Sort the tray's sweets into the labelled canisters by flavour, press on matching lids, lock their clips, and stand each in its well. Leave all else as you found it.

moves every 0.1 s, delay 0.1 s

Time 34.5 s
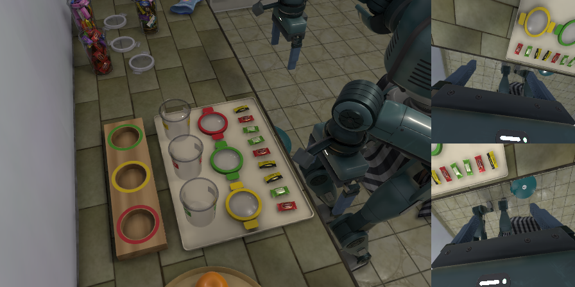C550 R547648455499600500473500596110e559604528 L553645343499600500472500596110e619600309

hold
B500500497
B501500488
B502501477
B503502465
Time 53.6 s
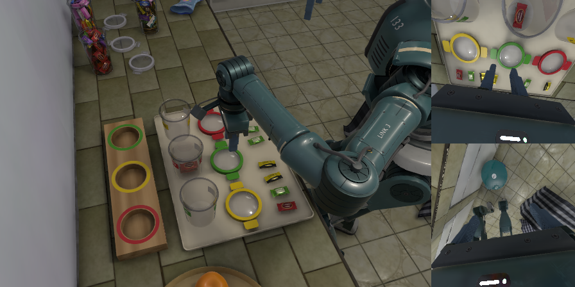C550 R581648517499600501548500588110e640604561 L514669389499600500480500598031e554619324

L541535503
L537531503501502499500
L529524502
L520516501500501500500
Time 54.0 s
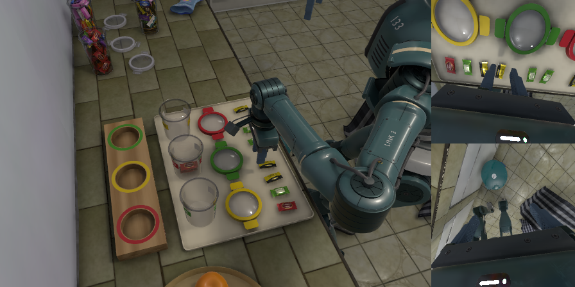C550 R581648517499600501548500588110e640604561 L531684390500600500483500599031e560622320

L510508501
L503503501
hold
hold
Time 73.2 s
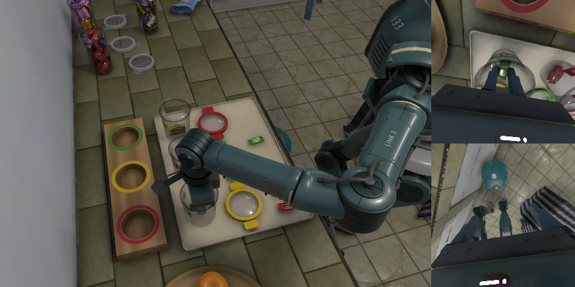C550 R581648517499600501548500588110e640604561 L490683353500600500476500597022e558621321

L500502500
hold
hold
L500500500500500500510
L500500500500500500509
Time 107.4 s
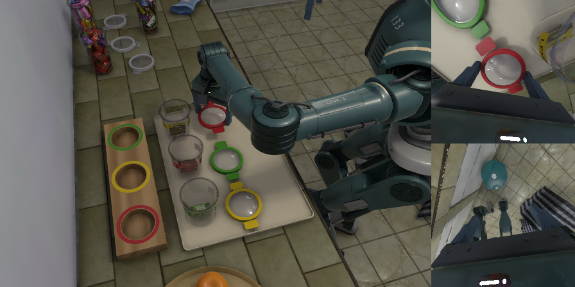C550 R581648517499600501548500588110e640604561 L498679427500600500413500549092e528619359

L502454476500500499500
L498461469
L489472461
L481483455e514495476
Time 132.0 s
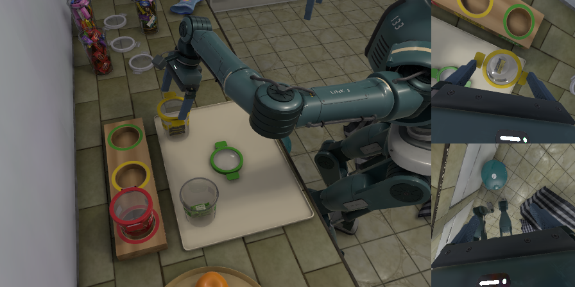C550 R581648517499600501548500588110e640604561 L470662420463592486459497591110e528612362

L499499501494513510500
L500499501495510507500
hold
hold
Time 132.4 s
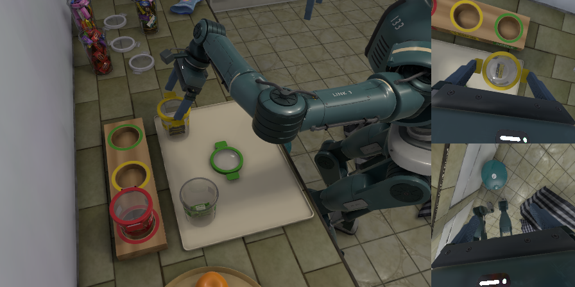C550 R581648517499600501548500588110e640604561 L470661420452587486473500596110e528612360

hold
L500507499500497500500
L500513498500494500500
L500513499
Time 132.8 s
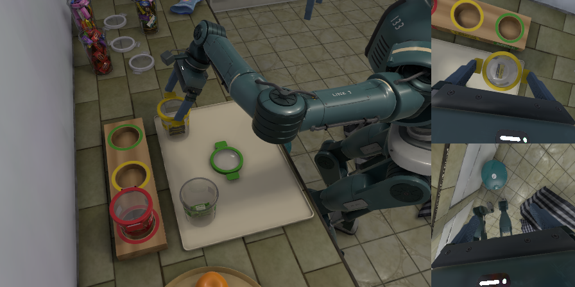C550 R581648517499600501548500588110e640604561 L470664420453587484468500595110e528613361

L500511500
L500513500e500501500
L500514499
L500511500
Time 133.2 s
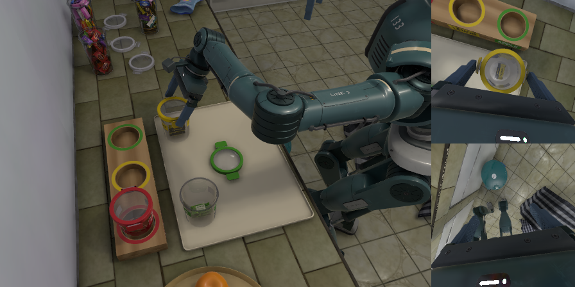C550 R581648517499600501548500588110e640604561 L470668420453587484467500594110e528614361

L500511500
L500509500
hold
hold
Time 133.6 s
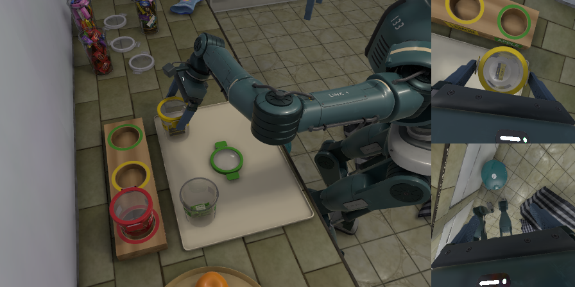C550 R581648517499600501548500588110e640604561 L470671420453587483467500595110e528615361

hold
L500501500500500500490
L500501500500500500490
L500501500500500500490
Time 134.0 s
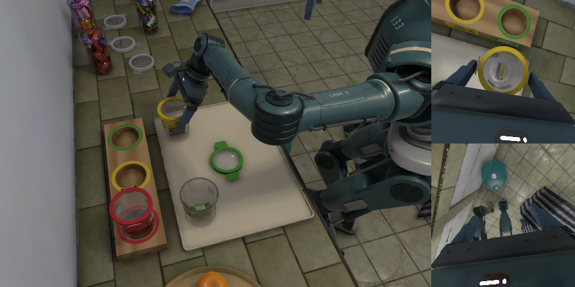C550 R581648517499600501548500588110e640604561 L470671420453587483467500594102e528615361

L500501500500500500490
L500501500500500500490
L500501500500500500490
L500501500500500500490
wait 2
L500488500
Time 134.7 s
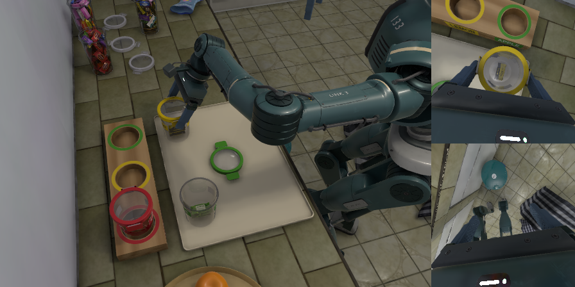C550 R581648517499600501548500588110e640604561 L470671420453586483467500594099e528615361

L499475498
L493466489
L486467478
L480479467
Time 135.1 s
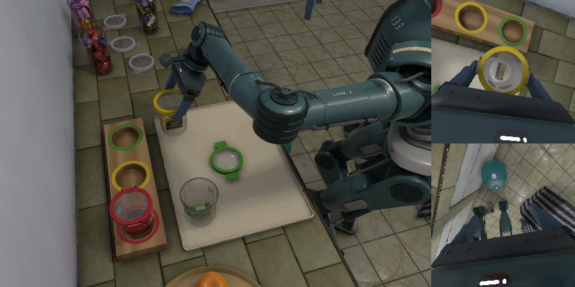C550 R581648517499600501548500588110e640604561 L467659415453587483467500595099e529611358

L476492460
L474499457
L473500457
L474500456500500500500
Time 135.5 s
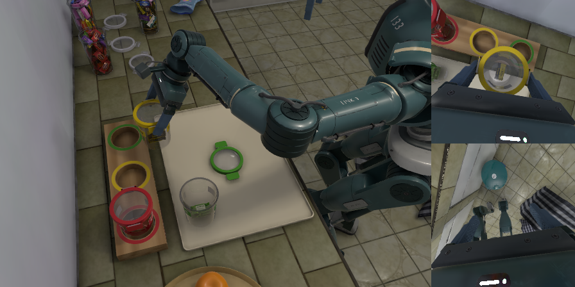C550 R581648517499600501548500588110e640604561 L456657397453587483467500595099e533612350

L474499457
L476500460
L480502466
L487507478
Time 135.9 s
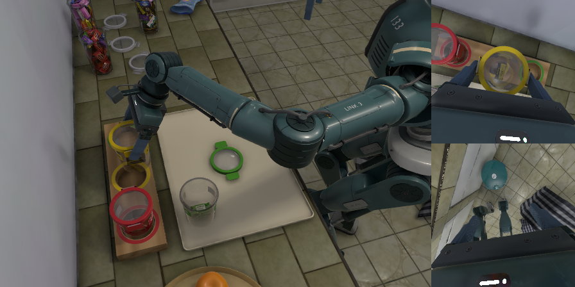C550 R581648517499600501548500588110e640604561 L446657379453587484467500595099e534614347

L493511489
L497508496
L500503499
hold
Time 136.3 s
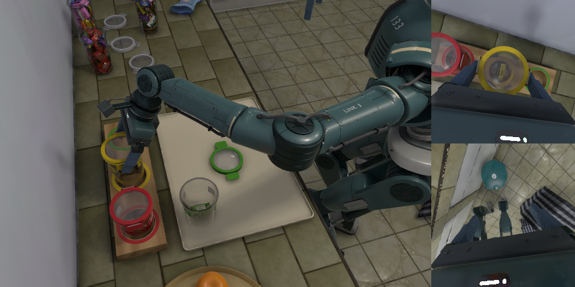C550 R581648517499600501548500588110e640604561 L444661376453587483467500594099e534615347

hold
L500500500
hold
L500502500
L499504500
L499505500e501498500
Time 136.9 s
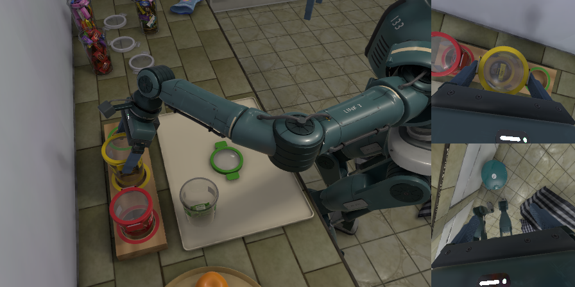C550 R581648517499600501548500588110e640604561 L444662376453587483467500594099e534615347

L500504500
L500504501
L500505500
L500505500
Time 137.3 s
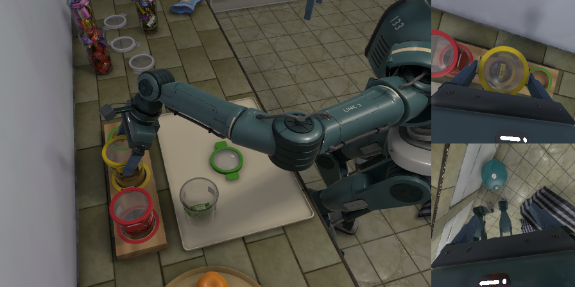C550 R581648517499600501548500588110e640604561 L444664376453587483467500594099e534615347

L500505500
L500505500
L500505500
L500504500
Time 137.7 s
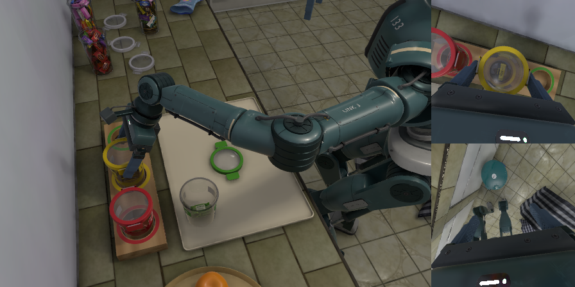C550 R581648517499600501548500588110e640604561 L444666376453587483467500594099e534616347

L500504500
L500505500
L501505500
L501505500
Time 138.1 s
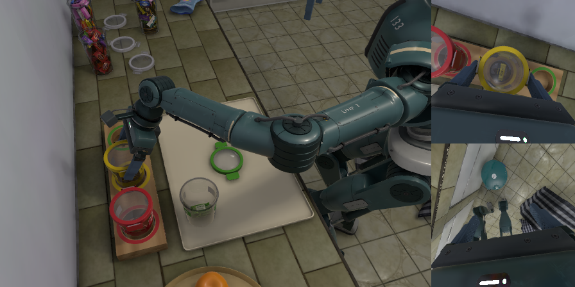C550 R581648517499600501548500588110e640604561 L444668376453587483467500594099e534617347

L500505500
L500505500
L500500500
hold
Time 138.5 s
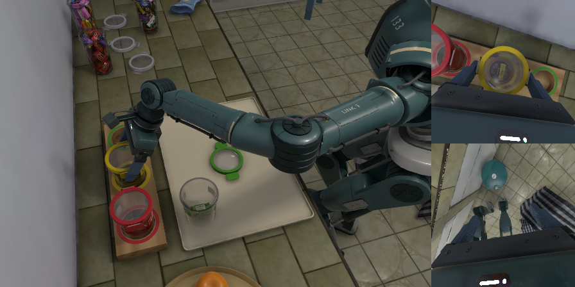C550 R581648517499600501548500588110e640604561 L444669376453586483467500594099e534617347

hold
hold
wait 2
L500500500500500500512
hold
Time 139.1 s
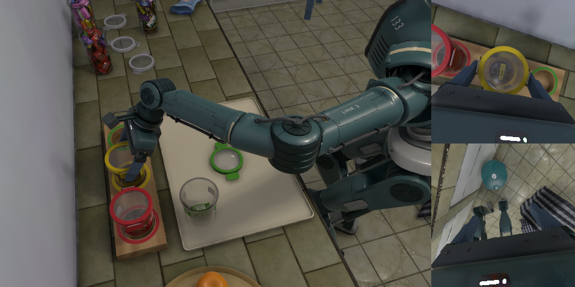C550 R581648517499600501548500588110e640604561 L444669376453587483467500594099e534617347

hold
hold
L500499500
L502488500
L506476501500499500500
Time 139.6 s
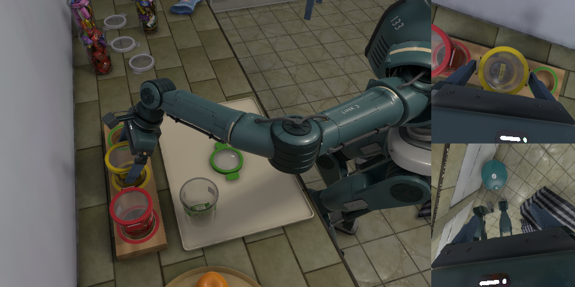C550 R581648517499600501548500588110e640604561 L444669376453587483467500594110e534616346

L520475505502496497500
L534482510505492493500
L544492512507488491500
L550500513507487490500
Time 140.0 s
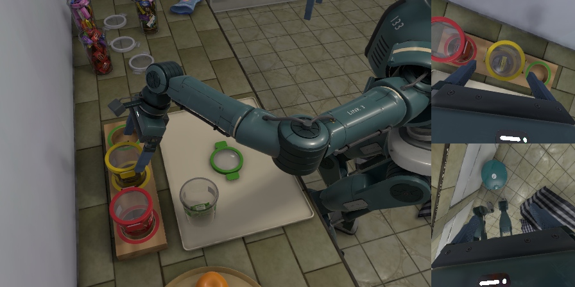C550 R581648517499600501548500588110e640604561 L455659379460590484459498591110e537614342

L553503514507486489500
L553503515508486488500
L553503515508486488500
L553503514507486489500
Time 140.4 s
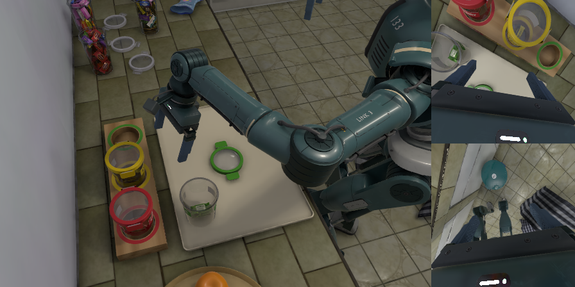C550 R581648517499600501548500588110e640604561 L477660385477597488441496581110e541615337

L551506514507486489500
L547509514508486489500
L540518512507486490500
L534527510506486492500
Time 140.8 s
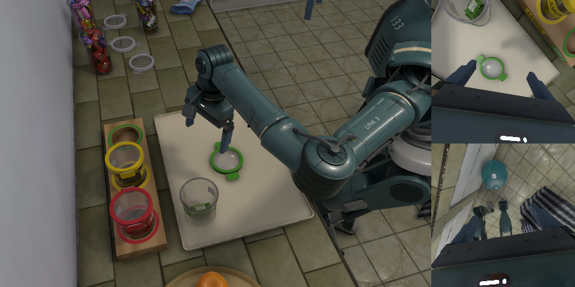C550 R581648517499600501548500588110e640604561 L498663391493600496425498567110e545617332

L524537507504487495500
L513541504501489498500e503505498
L506536502500492499500e500503500
L502525501501495500500
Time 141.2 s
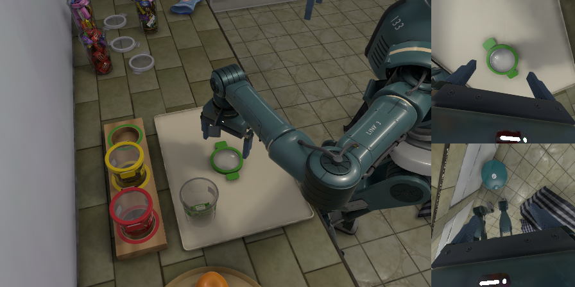C550 R581648517499600501548500588110e640604561 L507679394500600499415500552110e547619331

L501513500
L500504499500499500500
hold
hold
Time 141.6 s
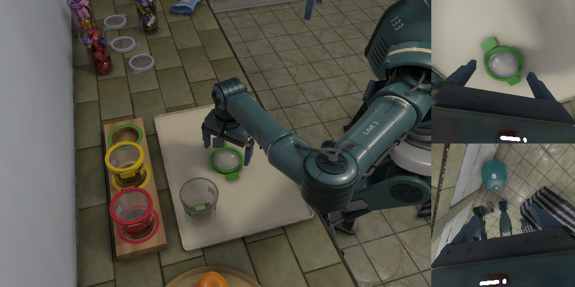C550 R581648517499600501548500588110e640604561 L507684394500600500413500549110e547620330

L500509501
L501517501
L501519501
L500515501
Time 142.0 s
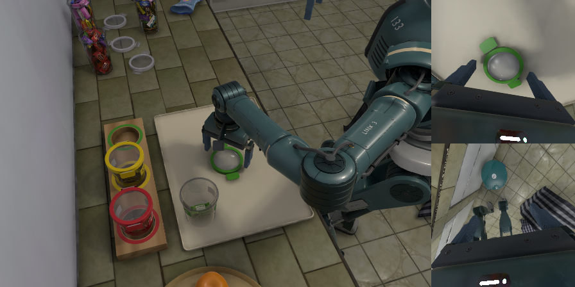C550 R581648517499600501548500588110e640604561 L507689394500600500413500549110e546621331

L500508501
hold
hold
L500500500500500500460
L500500500500500500460
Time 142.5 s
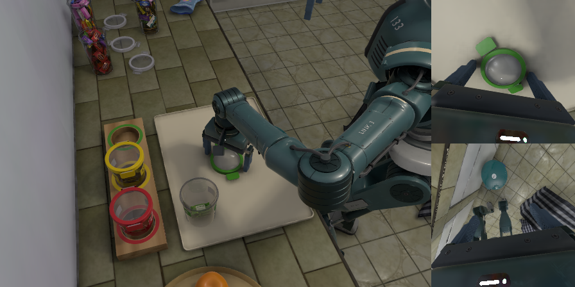C550 R581648517499600501548500588110e640604561 L507692394500600500413500549110e546622332

L500500500500500500460
L500500500500500500460
L500500500500500499460
L500500500500500500490
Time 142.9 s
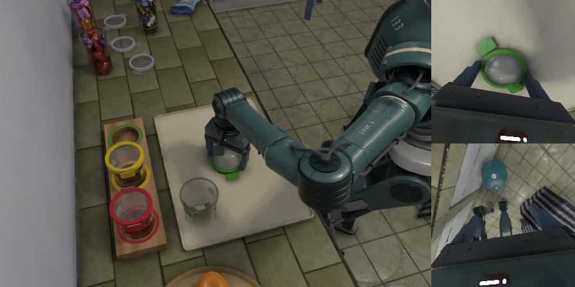C550 R581648517499600501548500588110e640604561 L507692394500600500413500549092e546622332

L500498500500500500490
L501487499500500500490
L500473498
L501460494
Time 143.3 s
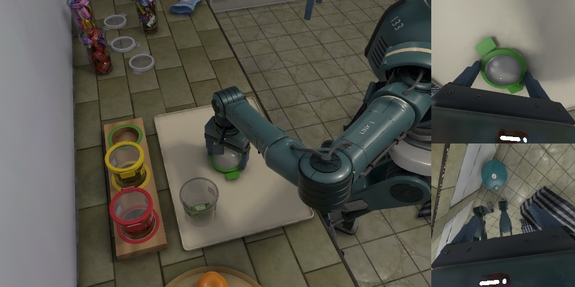C550 R581648517499600501548500588110e640604561 L507688394500600500413500549092e547621331

L503453488
L503453480
L501457473
L493467465
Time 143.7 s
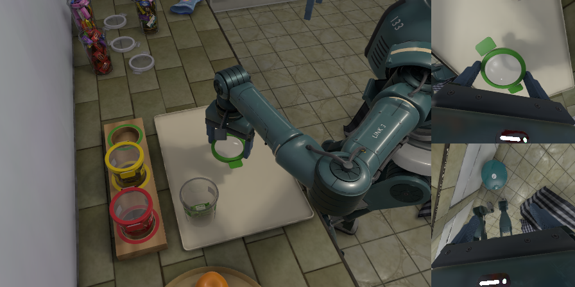C550 R581648517499600501548500588110e640604561 L508668387500600500413500549092e553619325

L483478459
L476489456
L473497455
L474500458
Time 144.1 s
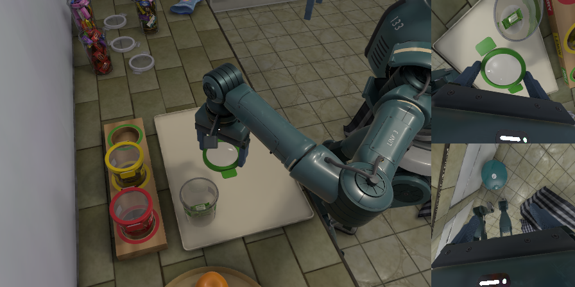C550 R581648517499600501548500588110e640604561 L501660369500600501413500549092e557620322

L475500462
L481501471
L487501480
L493500490
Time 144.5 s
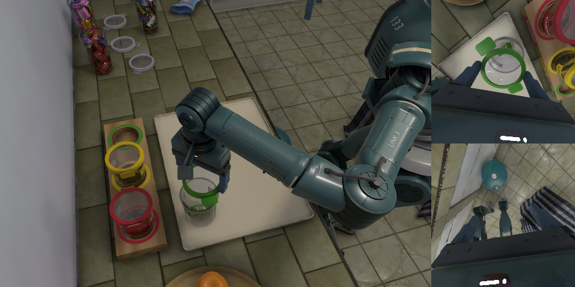C550 R581648517499600501548500588110e640604561 L491660354500600500413500549092e557620322

hold
hold
hold
L500504502496500502500
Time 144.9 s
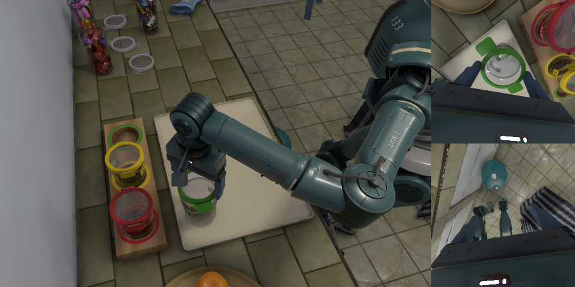C550 R581648517499600501548500588110e640604561 L490660353500600500413500549092e557620322

L501508503492500504500
L501510503492500505500
L501509502494500504500
L500507501
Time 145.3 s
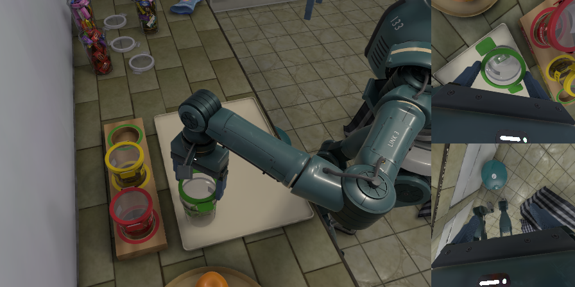C550 R581648517499600501548500588110e640604561 L491664354494599489413500549092e558620322

L500504499499500500500
L499502497
L498501496
L498502498503500498500
